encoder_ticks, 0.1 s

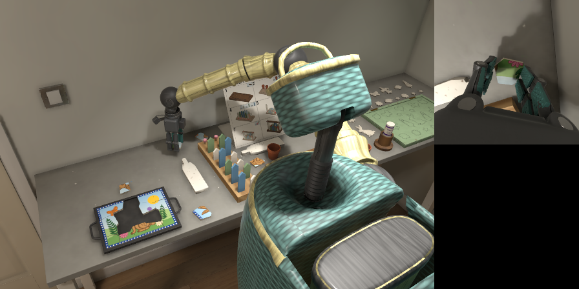R joints 109 15 55 82 115 65 7, 839 16 51, 0 0 -100, 75 -66 0, 51. Torso joints 637. Base. Camera -345 460 1057, 68 -37 -63, -49 -87 -1
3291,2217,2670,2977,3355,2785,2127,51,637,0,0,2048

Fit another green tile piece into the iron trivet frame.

3301,2205,2699,3023,3340,2792,2033,41,637,0,0,2048
